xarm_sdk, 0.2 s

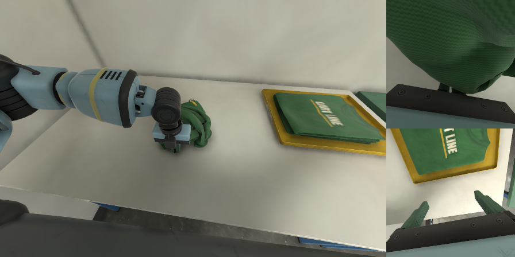R 502 -512 249, 0 0 -100, 0 -100 0, 110. L 459 97 15, 1 0 -100, -1 -100 0, 6. Base. Head 6 50. Camera 214 8 433, 64 6 -76, 10 -100 0
right.set_servo_cartesian([502.2, -512.0, 249.3, -179.8, 0.1, 0.0])
right.set_gripper_position(850)
left.set_servo_cartesian([458.7, 97.3, 15.0, -179.9, -0.5, -0.4])
left.set_gripper_position(50)
base.move(0.0, 0.0, 0.0)
head.move(5.7, 49.8)

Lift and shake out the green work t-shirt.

right.set_servo_cartesian([500.6, -507.1, 248.3, -179.7, -0.4, 0.5])
left.set_servo_cartesian([461.4, 97.6, 29.9, -179.8, -2.0, -0.4])
left.set_gripper_position(56)
